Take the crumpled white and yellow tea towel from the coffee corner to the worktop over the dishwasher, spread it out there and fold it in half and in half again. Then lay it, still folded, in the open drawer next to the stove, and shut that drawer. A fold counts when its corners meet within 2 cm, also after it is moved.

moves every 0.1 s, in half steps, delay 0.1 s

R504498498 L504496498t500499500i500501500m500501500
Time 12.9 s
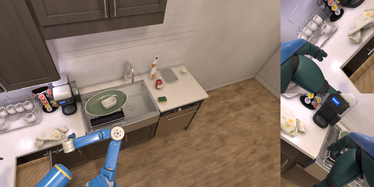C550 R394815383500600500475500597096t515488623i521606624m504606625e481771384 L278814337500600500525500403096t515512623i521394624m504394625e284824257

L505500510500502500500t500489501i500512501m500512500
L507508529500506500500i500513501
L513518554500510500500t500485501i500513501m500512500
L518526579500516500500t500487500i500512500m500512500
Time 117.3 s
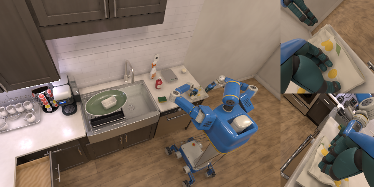C550 R733867579482598493408481467000t513546622i521550625m503548624e822812539 L690877571500600500408500460036t515479624i521428626m504428625e609811507

R478514493t500496500i500501500m500503501 Lm500499501
R471522490m500502501
R469528489
R472528491
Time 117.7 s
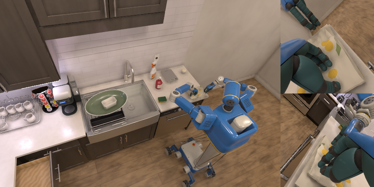C550 R729870578482598493408481467000t513543622i523550625m503550625e820815540 L690878571500600500408500460036t515479624i521428625m504427625e609811507

R484528495 L499498497
R493526496
R498524496i500499500 Li499500501
R498516496t501501500 Lm500501500
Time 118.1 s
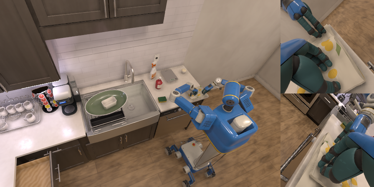C550 R726876577482598493408481467000t513542622i523550625m503551626e818819541 L690878571500600500408500460036t515479624i521428625m504427626e609811507

R498506496t502514495i498487495m501494497
Rt504526488i496479490m501490495
Rt506532483i494475487m502487493 Li500499500
Ri494481489
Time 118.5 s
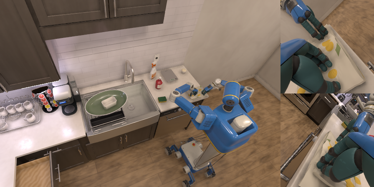C550 R725878577482598493408480467000t513547621i524544624m502549625e818820541 L690877571500600500408500460036t515479624i520428626m504428625e609811507

Ri497480488 Li501499499
Rt507526485i496480487
Ri497480488 Lm500499500
hold
hold
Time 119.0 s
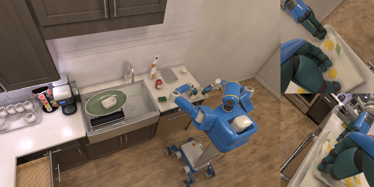C550 R725878577482598493408481467000t513550621i521543623m504550625e818820541 L690878571500600500408500460036t515479624i521427625m504427625e609811507

Rm501487492
Li500500501
R504498498
R512498500 Lm499500500
R519498503 Li500501500
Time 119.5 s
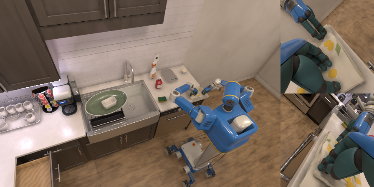C550 R726878577482598493408481467000t512550620i521543623m503550625e818820541 L690878571500600500408500460036t515479624i521427626m504427625e609811507

R522498503
R522498503
R522498503
R521494502m503488493 Lm501501500
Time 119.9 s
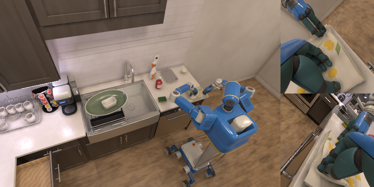C550 R730878578482598493408480467000t512551620i521543623m503550625e820819540 L690877571500600500408500460036t515479624i521427626m503427625e609811507

R516486501
R510470499m503488493
R503456499i497480488e502474504 Li499501499
R499450497
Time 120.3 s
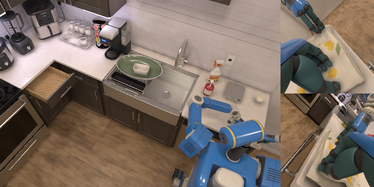C552 R755879425483598509415481548000t512551620i521543623m502549625e782820332 L721881454500600500410500544036t515479624i521428626m504428625e620814473

R496452499t507525485
R496464499
Rt505520488i498485491m502490494
Rt504515492i500491495m501492496 Li501500500m500499499
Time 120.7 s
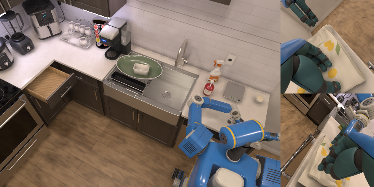C552 R755870425483598510415481548000t513551620i521543623m503550625e783815332 L721880454500600500410500544036t515479624i520428625m504428625e620814473

Rt502511494i501494497m500494497
Rt502506497i503498500m499495498
R497498503t502498500i504504502m501497500 Li500500501
R495506520t499493502i501507503m501500501 Lm500500501
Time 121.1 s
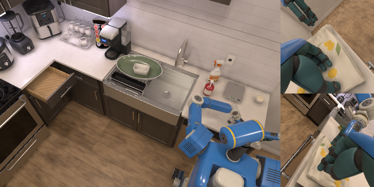C552 R755870425483598509415481548000t513551620i523542622m502551625e783815332 L721881454500600500410500544036t515479624i521428625m504428624e620814473

R494516537t498494501
R492524546
R493528541t498495501i501503501
R495528526
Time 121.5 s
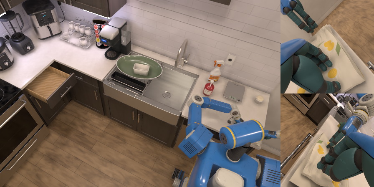C552 R755873431483598509415481548000t513548620i523546624m503551626e783820338 L721880454500600500410500543036t515479624i521428626m504428625e620814473

R497528511i502504501
R497528503t498495501
R498524499 Li500500499
R496514499t499496501i501501500m500499499
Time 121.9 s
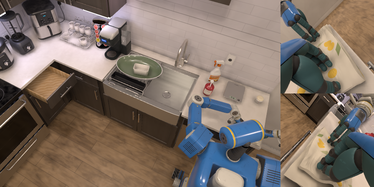C552 R754880435483598509415481548000t513547620i523545624m503551626e782825342 L721880454500600500410500544036t515479624i521428626m504428625e620814473

Rt501510496i499492497m500494497
Rt503523489i497485492m501490494
Rt505528485i496483491m502488493 Lm499500500
R499498498i496484491
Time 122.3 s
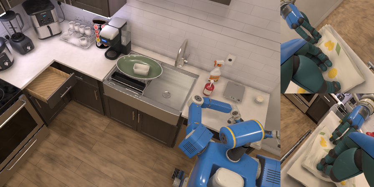C552 R754882435483598510415480548000t513549619i523542623m502550625e782826342 L721880454500600500410500544036t515479624i521428625m504428625e620814473

Ri498482489
Rt506522487 Li500500501
Rt506522487i498481488m502486492
R496498493i498482489 Lm501500501
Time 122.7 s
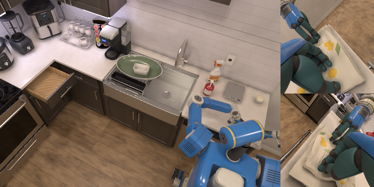C552 R754882435483598510415481548000t513553619i520541622m503551626e782826342 L721881454500600500410500544036t515479624i521428625m503428625e620814473

R498498484
R498498478t506523487i497483490
R499498473
R499498473e503482480
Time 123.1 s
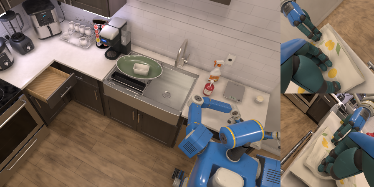C552 R754881432483598510415481548000t514553619i520540622m505551626e782825339 L721880454500600500410500544036t515479624i521428626m504427626e620814473

R499498473e501486483 Lm500501499
R500494477 Li500500499
R498490478
R498476484
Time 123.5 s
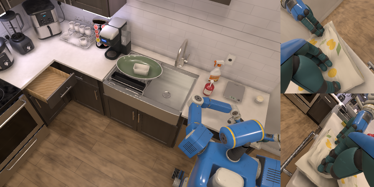C552 R754881428483598510415481548000t514553619i521541622m505552626e782822335 L721880454500600500410500544036t515479624i521427625m504427625e620814473

R498456492
R497446497
R498446499
R496462499 Lm499501500
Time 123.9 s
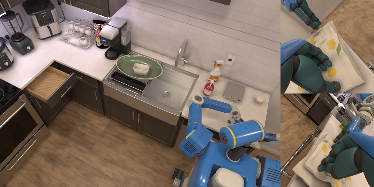C552 R754873426483598509415481548000t514553619i521540622m505551626e783818332 L721881454500600500410500544036t515479624i521427625m504428625e620814473

hold
R498494499t504519490i498489492m500487493 Li500501501
Rt503513495i499494495m500490495
Rt501506498i500498497m499493496
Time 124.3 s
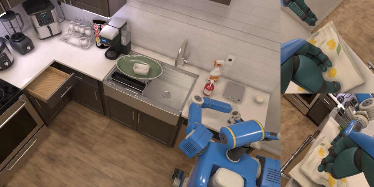C552 R754870426483598510415481548000t515553619i521540621m506552626e783816332 L721881454500600500410500544036t515479624i521428625m504428625e620814473

Rt500499501i502503501m498495498 L496494501t500507500i500493500m500493500
Rt499490503i503506503m500498499 L495478504499500496500i500491500m501491500
Ri502505503 L492462509497500490500i500491500m501490500
Rt498491503i502504503 L488450518493502483500i500496500m501496500
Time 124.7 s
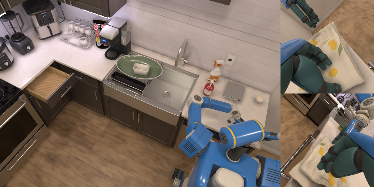C552 R754870426483598509415481548000t514553620i523544622m503552626e783816332 L721878454501600499410502544047t515484624i521421626m504422625e620813473

Rm500498499 L485450527490506480500i500500499m500500499
Ri502504502 L483458534488510481500m500502500
Rt497491502i502504501 L483470536488510481500i500501500
L485480529491508484500
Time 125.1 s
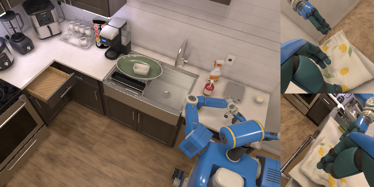C552 R754870426483598510415481548000t514552620i524546624m503552626e783816332 L719869460514599492413516547050t515486624i521420625m504420625e612816474

L488486522494506487500
Rt497493502i502504501 L493490510
Rt496493502i503504501
hold
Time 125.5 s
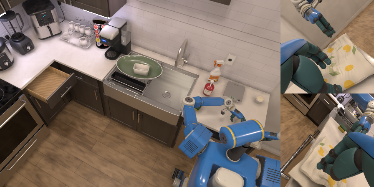C552 R754870426483598509415481548000t513550620i524545624m503551626e783816332 L718867464521597488417524549050t515486624i521420626m504421625e608821473

hold
Ri503505502
hold
Rt495493502 L499500498500502500500
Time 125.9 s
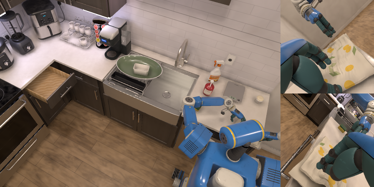C552 R754870426483598509415481548000t513550620i525546624m503551626e783816332 L718867464521597488417524549050t515486624i521420626m504421625e608821473

Rt495494501 L505514496500506500500
L512528497500510500500e526516495
L517540495500512500500
L519544494500512500500
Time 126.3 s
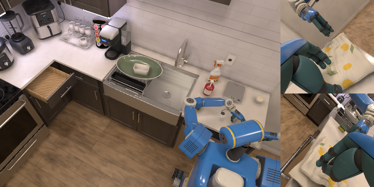C552 R754870426483598509415481548000t514549619i527549625m503550625e783816332 L720871463520597487419524553050t515486624i521420626m504421625e610823473

L513542494500510500500
L505534496500506500500
Ri500499499 L499530498
L498524499
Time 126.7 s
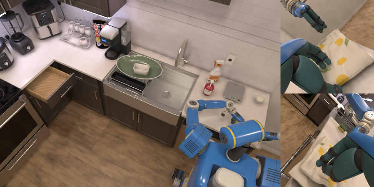C552 R755870426483598509415481548000t514548619i527549625m503550625e783816332 L722880462519597485422524558050t515486624i521420626m504421625e616828470

Ri499500500 L496514499
hold
Ri499500500
L498502499
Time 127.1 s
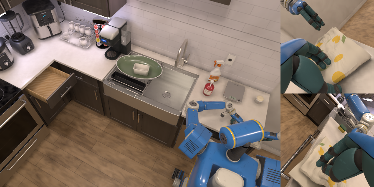C552 R754870426483598510415481548000t514548619i526549625m503550625e783816332 L722882463519597485422524558050t515485624i521420626m504421625e617830470

Lt501499500i500502500m500501500
Ri500499500 L499502498t501495500i500505500m500505500
L501502496i500505500
L503504495t500495500i500506500m500505500
Ri499498499 L503504495t500496500i500506500m500505500
L503504495t500496500i500506500m500505500
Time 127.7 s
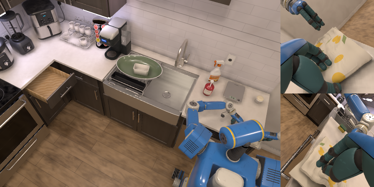C552 R754870426483598510415481548000t514548619i527549625m503550625e783816332 L723882462519597485422524558042t515482624i521425626m504425625e617830470

L503504495i500507500m500505500
L503504495t500496500i500507500m500505500
Ri499499500 L503504495t500496500i500507499m500505500
L503506495t500495500i500508499m500505500
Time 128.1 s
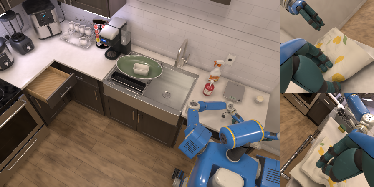C552 R754870426483598510415481548000t514548619i526548625m503550625e783816332 L724882462519597485422524558034t515479624i521431626m504430625e618830469

L503506495t500501500i500507499m500505500
L503506495t500501500i500506500m500505500
L503506495i500506500m500505500
L503508495i500506500m500505500
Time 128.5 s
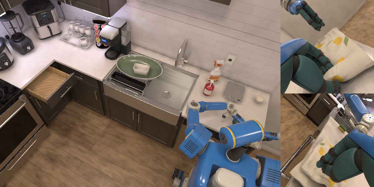C552 R754870426483598510415481548000t513548620i526548625m503550625e783816332 L725882461519597485422524558027t515478624i521437626m505436625e619830469

Ri499499499 L503508495i500507500m500505500
L503510495i500507499m500505500
L503510495i500508499m500505500
Ri499499500 L501510496i500508499m500505500
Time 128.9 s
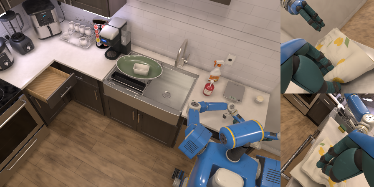C552 R754870426483598510415481548000t513548620i525548625m503550625e783816332 L726882460519597485422524558023t515480625i521443626m505441625e620830469

L501512496m500505500
Li500506499m500505500
Li499501500m499506500
L496512499m499506500
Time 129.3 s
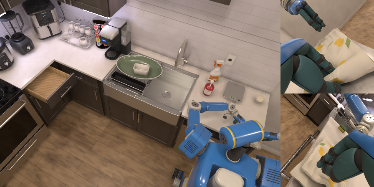C552 R754870426483598510415481548000t513548620i525548625m503550625e783816332 L727882459519597485422524558019t515481625i522449626m505446626e621830469

Lt500486498i499508497m500503498
Lt502471493i498518492m501508495
Lt504459485i497525486m501512492
Lt504460484i496526485m501513493
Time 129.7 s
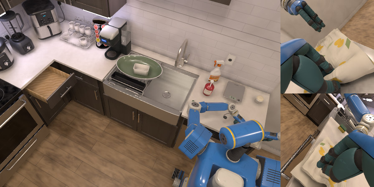C552 R754870426483598510415481548000t513548620i525548625m503550625e783816332 L727882459520597485422525558011t515476624i521452625m504449625e621831469

Lt504461484m502513494
hold
Lt504461483m503512494
L496508501m503513494
L499494498t505460483e505490503
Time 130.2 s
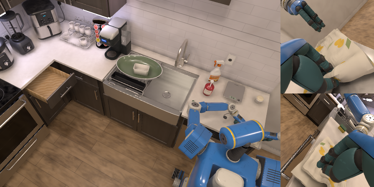C552 R754870426483598510415481548000t513548620i525548625m503550625e783816332 L727882459520597485422525558006t515473624i521451625m502452624e621831469

L505478495e507480504
L511460488m502514493e510474505
L515448485m501514492
L513448486
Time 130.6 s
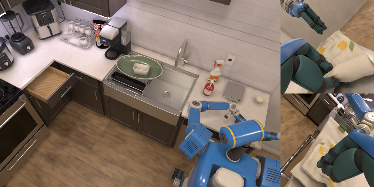C552 R754870426483598509415481548000t513548620i525548625m503550625e783816332 L729879458519597485422524558006t516472624i522451625m504452625e622827470

L507458490t504460482
L503476495
Rt495495501
hold
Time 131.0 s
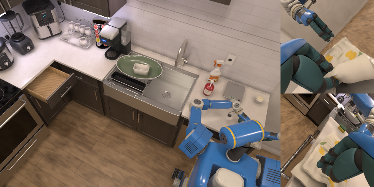C552 R754870426483598510415481548000t513548620i525548625m503550625e783816332 L731871456519597485422524558006t516473624i522451625m504452626e623823470

hold
R498496499 L498494499
R502488491500504500500 L502480493
R508478483502508501500 L509462489502500501500
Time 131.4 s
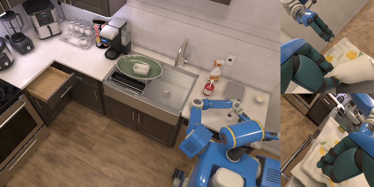C552 R754870426483598509415481549000t513547619i525548625m503550625e783816332 L731871456519597485422524558006t516473624i522451625m504452626e623823470

R513468473503512503500 L518440482504498505500
R515460466504514505500e494450458 L521426479504498507500e530442502
R519454463504518505500e488438451 L521416477506496507500e532432501
R516450462506522507500 L517412480506494507500e523432500
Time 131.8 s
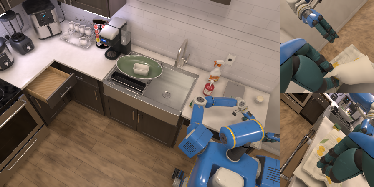C552 R758863421481597513420477556000t513547619i525548625m503550625e782809325 L735859453516598488421520558006t516473624i522451625m504452625e627816471

R512448463507524509500t495496501 L510410485504492507500e520434498
R510450464506524507500 L503412489504492505500
R509462473505520505500e473424470 L498432492503492503500t504459482
R503474482505514503500e480454481 L493456498503492503500
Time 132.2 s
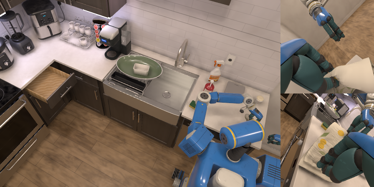C552 R761854414480596520431471567000t513547619i525548625m503550625e777792315 L738842451512599492417515554006t515473624i522451625m504452625e631802471

R495482491503508503500e488480489 L492470500501492504500
R488484493502504506500e498528478 L494472500501494502500t505459482
R485482490502502506500i500499500e504584462 L493472498501494502500
R496480487503508503500e500626448 L493472498501494502500
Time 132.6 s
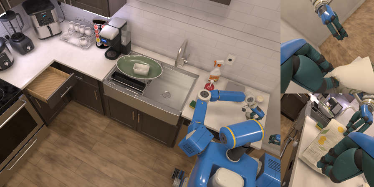C552 R760851413478595523436468570000t513547619i525548625m503550625e775787311 L736836451511599493414513550006t515473624i522451625m504452625e630796471

R504480486504514501500e492600459 L483468499501488502500
R499478490504516501500e487544470 L468464503502478501500
R486480496502510501500e491508484 L453468511502470501500e448456507
R476482503501506502500e498504494 L444478516501468502500e441460506
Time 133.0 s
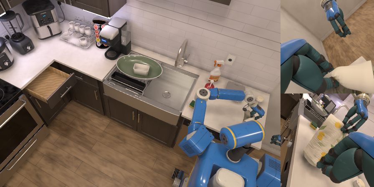C552 R761847411479594527442465574000t513547619i525547625m503550625e773804302 L733830451510599496409511540006t514473624i522452625m504452625e626791471

R476486509502504501500e500504500 L443484518499470502500e441464504
R477492509502504501500t495496501 L444490516499470502500e442466500
R481490506 L448488515498468501500e443464496
R480490504500504500500 L448488513500468500500
